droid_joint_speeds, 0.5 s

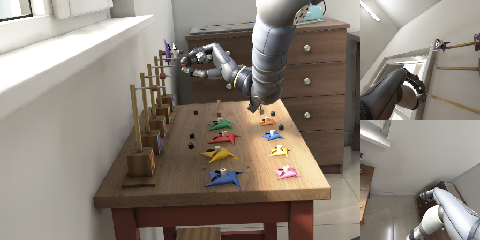R joints 77 49 -50 113 61 -99 50, 545 -226 419, 0 0 -100, 100 0 0, 96, tips 15 -12 123, 21 106 124, 4 106 125, -13 107 122, -28 104 102. L joints 38 60 -94 98 -76 -87 84, 530 372 196, 81 59 -1, -44 59 -67, 5, tips 15 -35 124, 24 -56 125, 6 -56 125, -10 -41 59, -22 -41 53. Torso joints 717. Base. Camera -214 1243 393, 64 -71 -29, -76 -65 -8

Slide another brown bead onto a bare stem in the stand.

[-0.01, 0.00, 0.00, 0.00, -0.01, 0.01, 0.00, 0.00, 0.000, 0.000, 0.000, 0.000, 0.000, 0.000, 0.000, 0.000, 0.000, 0.000, 0.000, 0.000, 0.000, 0.000, 0.000, 0.05, -0.01, -0.05, -0.05, 0.01, -0.01, 0.03, 1.00, 0.000, 0.000, 0.000, 0.000, 0.000, 0.000, 0.000, 0.000, 0.000, 0.000, 0.000, 0.000, 0.000, 0.000, 0.000, 0.004, 0.000, 0.000, 0.000]
